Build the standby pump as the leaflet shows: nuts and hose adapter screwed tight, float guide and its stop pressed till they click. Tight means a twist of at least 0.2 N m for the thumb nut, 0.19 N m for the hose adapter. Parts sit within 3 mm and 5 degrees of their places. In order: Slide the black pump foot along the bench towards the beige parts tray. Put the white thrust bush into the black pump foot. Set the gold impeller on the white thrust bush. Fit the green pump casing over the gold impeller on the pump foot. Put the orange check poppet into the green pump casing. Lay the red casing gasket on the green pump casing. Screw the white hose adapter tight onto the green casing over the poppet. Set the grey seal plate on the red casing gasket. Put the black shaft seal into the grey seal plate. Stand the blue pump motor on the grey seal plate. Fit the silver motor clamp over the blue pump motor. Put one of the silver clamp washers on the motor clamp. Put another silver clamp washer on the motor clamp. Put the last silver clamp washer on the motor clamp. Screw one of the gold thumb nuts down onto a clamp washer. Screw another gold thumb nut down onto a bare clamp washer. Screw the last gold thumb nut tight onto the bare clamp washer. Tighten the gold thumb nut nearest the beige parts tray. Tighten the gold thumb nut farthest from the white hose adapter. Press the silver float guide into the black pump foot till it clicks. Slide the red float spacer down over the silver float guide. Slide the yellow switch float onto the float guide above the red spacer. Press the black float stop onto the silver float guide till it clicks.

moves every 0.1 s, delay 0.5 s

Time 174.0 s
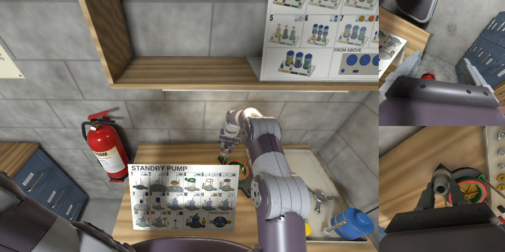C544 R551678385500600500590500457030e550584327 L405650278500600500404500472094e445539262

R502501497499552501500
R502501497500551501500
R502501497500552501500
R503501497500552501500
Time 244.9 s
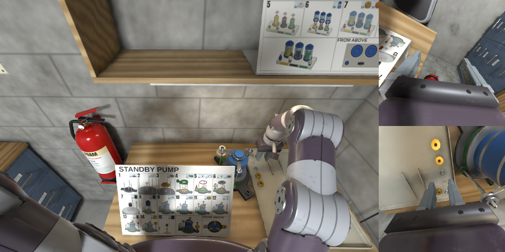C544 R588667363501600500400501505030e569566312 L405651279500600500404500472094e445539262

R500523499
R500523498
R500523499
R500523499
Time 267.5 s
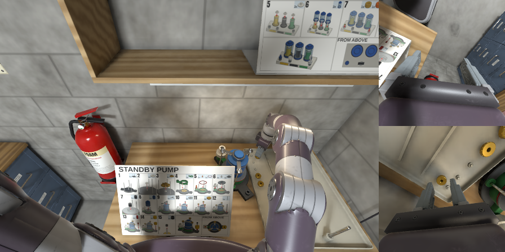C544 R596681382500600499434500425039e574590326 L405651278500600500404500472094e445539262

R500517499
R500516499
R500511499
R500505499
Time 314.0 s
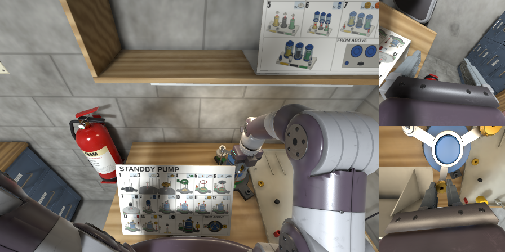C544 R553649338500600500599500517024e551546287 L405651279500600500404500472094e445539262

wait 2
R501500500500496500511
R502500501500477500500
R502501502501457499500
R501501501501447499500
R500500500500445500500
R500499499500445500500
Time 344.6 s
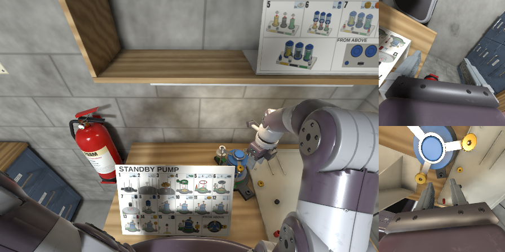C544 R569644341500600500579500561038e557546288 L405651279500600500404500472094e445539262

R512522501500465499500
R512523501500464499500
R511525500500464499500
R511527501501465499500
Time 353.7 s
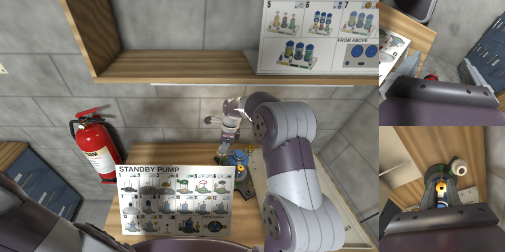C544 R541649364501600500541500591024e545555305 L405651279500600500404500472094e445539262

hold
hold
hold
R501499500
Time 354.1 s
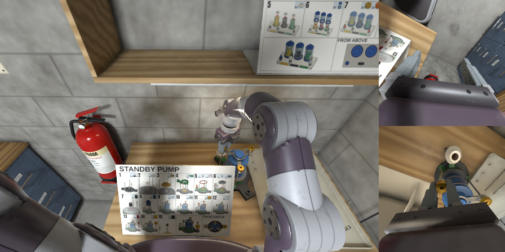C544 R541649364500600500592500538024e545555305 L405651279500600500404500472094e445539262

hold
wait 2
R501499499
hold
hold
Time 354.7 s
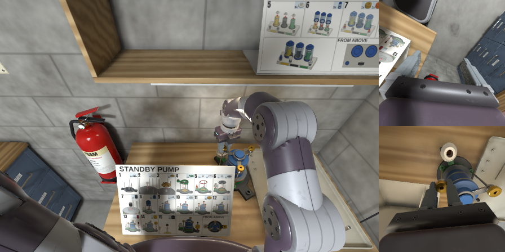C544 R541649364501600500596499530024e545555305 L405651279500600500404500472094e445539262

hold
R501500500500477500511
R502500501500454500500
R502500500500446500500
R501499499500445500500
R501499499501444499500
R501499499501444499500
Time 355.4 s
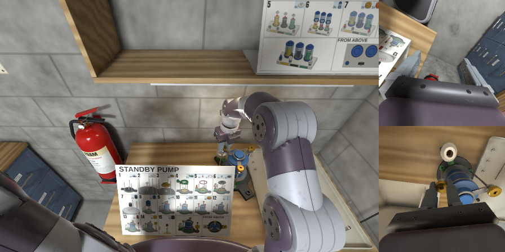C544 R541649364500600500591499542034e545555305 L405651279500600500404500472094e445539262

R500499499500445500500
R500499499500445500500
R501500499500445499500
R501500499500445499500
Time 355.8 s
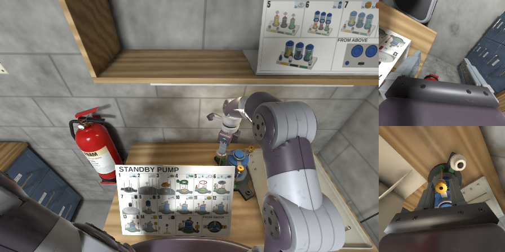C544 R541649364500600500530500595035e545555305 L405651279500600500404500472094e445539262

R500499499500445500500
R500499499500445500500
R501499499500445500500
R501499499500445499500
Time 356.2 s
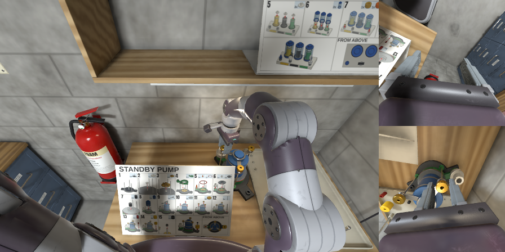C544 R541649364501600500449500586035e545555305 L405651279500600500404500472094e445539262

R501499499501445499500
R500500499501445500500
R500500499500445500500
R501499499500445499500
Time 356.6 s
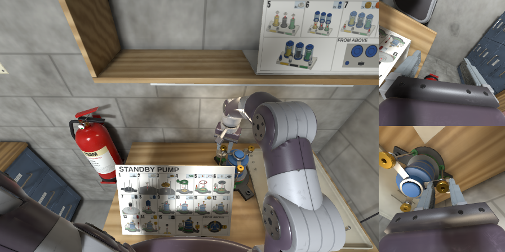C544 R541649364500600500402500521035e545555305 L405651279500600500404500472094e445539262

R501499499501445499500
R500499499501445500500
R500499499500445500500
R501499500500445499500
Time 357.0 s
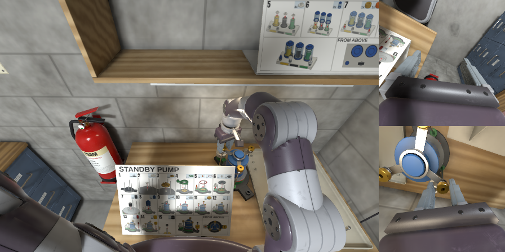C544 R541649364500600500419500441035e545555305 L405651279500600500404500472094e445539262

R501499500501445499500
R500500499501445500500
R500500498500445500500
R501499499500445499500
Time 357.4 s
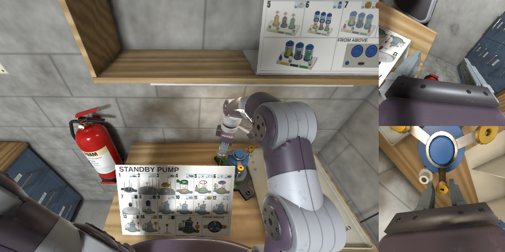C544 R541649364500600500489500401035e545555305 L405651279500600500404500472094e445539262

R501499499501445499500
R500499499501449500500
R500499499500468500500
R501499499500489500500
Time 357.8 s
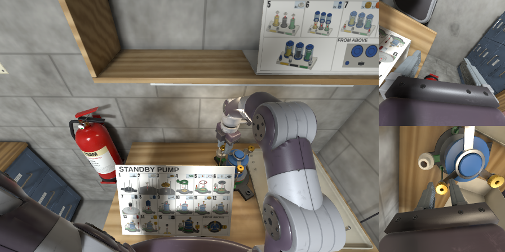C544 R541649364500600500566500425035e545555305 L405651279500600500404500472094e445539262

hold
hold
R500499499500523500465
R500499499500546501500
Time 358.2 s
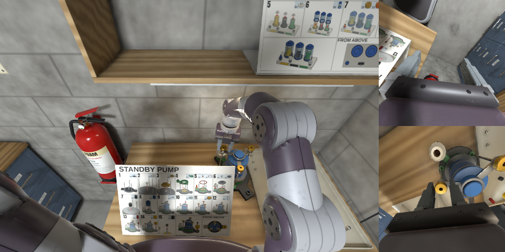C544 R541649364501600500599499484035e545555305 L405651279500600500404500472094e445539262

R501500499500555501500
R503500499500556500500
R503500499500555500500
R503500499500555501500
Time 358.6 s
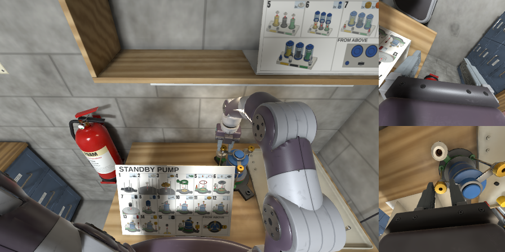C544 R541649364501600500596499473031e545555305 L405651279500600500404500472094e445539262

R503500499500555501500
R503500499500555501500
R503500499499555501500
R503500499499556501500
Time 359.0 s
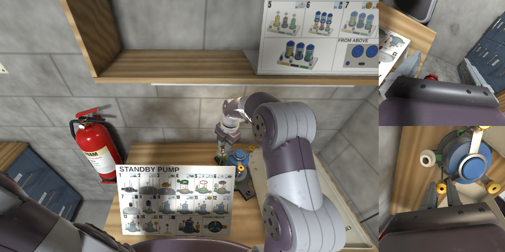C544 R541649364501600500545500411024e545555305 L405651279500600500404500472094e445539262

R503500499499556500500
R503500499499555500500
R503500499500555501500
R503500499500555501500
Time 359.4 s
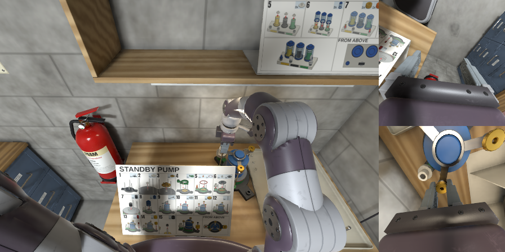C544 R541649364500600500464500407024e546555305 L405651279500600500404500472094e446539262

R503500499499555501500
R503499499499555501500
R503499499500556501500
R503499499500556501500
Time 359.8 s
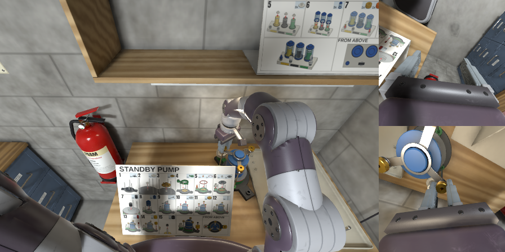C544 R541649364501600500407501464024e545555305 L405651279500600500404500472094e446539262

R503499499500555501500
R503500499500555501500
R503499499500555501500
R503499499500555501500
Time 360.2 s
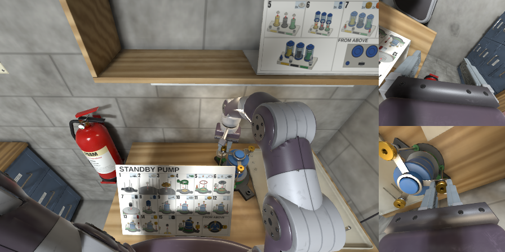C544 R541649364501600500411501545024e545555305 L405651279500600500404500472094e446539262

R503499499500555500500
R503499499500556500500
R503500499500556500500
R503500499500555500500
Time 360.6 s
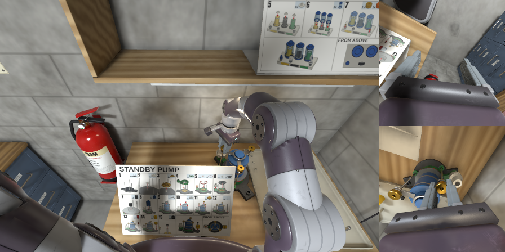C544 R541649364500600500473500596024e545555305 L405651279500600500404500472094e446539262

R503499499500555501500
R503499499500551501500
R503499499500532500500
R503499499500512500500
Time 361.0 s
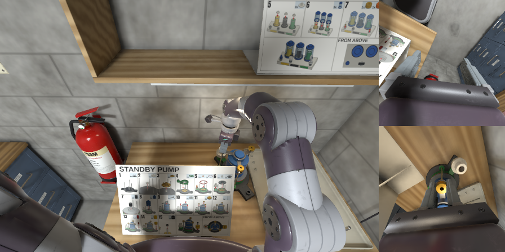C544 R541649364500600500554500584024e545555305 L405651279500600500404500472094e446539262

hold
hold
R502499499500500500500
hold
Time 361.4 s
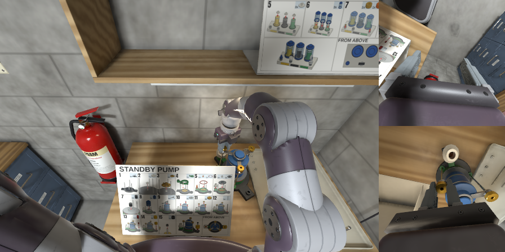C544 R541649364500600500595499531024e545555305 L405651279500600500404500472094e446539262

hold
hold
R501499499500500500500
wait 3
R501499499500495500511
R502499499500476500500
R503499499500455500500
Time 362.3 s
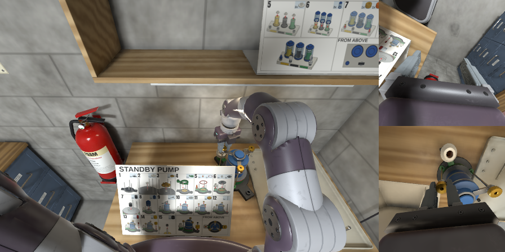C544 R541649364501600500596499528024e545555305 L405651279500600500404500472094e445539262

R502500499500446500500
R501500499500445499500
R500499499500445499500
R500499499500445500500
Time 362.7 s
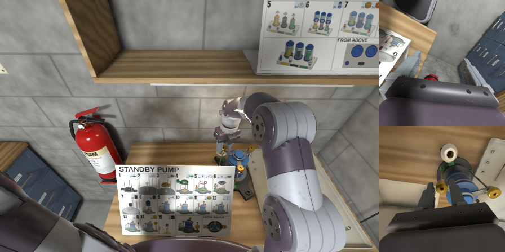C544 R541649364500600500590499543035e545555305 L405651279500600500404500472094e445539262

R500499499500445500500
R501500499501445500500
R501500499501445500500
R501499499500445499500
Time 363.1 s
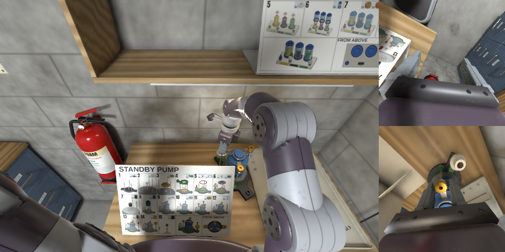C544 R541649364501600500530500595035e545555305 L405651279500600500404500472094e445539262

R500499499500445499500
R500499499500445499500
R500499499500445500500
R501499499500445500500
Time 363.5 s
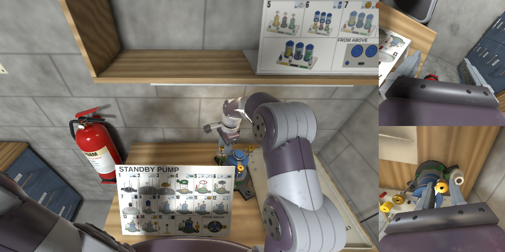C544 R541649364500600500450500586035e545555305 L405651279500600500404500472094e445539262

R501500499501445499500
R501500499501445499500
R500499499500445500500
R500499499500444500500
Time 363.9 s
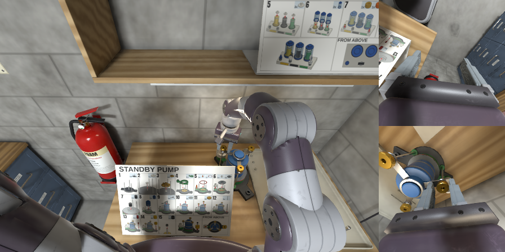C544 R541649364500600500402500521035e545555305 L405651279500600500404500472094e445539262

R501499499500444499500
R501499499501445499500
R500499499501445499500
R500499499500445499500
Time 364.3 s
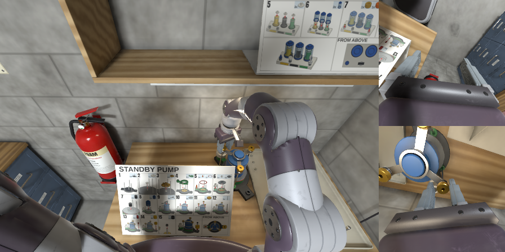C544 R541649364500600500419500441035e545556305 L405651279500600500404500472094e445539262

R501499499500445500500
R501500499500445500500
R501500499501445500500
R500499499501445500500
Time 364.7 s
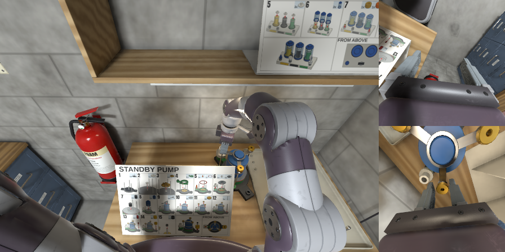C544 R541649364500600500490500401035e545555305 L405651279500600500404500472094e445539262

R500499499501445499500
R500499499501449499500
R501499499500468500500
hold
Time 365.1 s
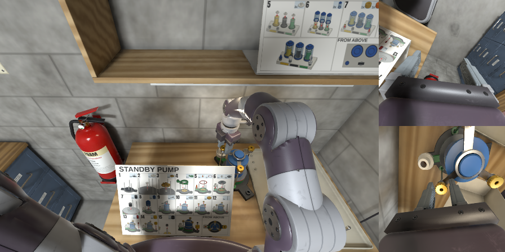C544 R541649364500600500567500426035e545556305 L405651279500600500404500472094e445539262

hold
R500500499500500500500
hold
R500499499500504500465
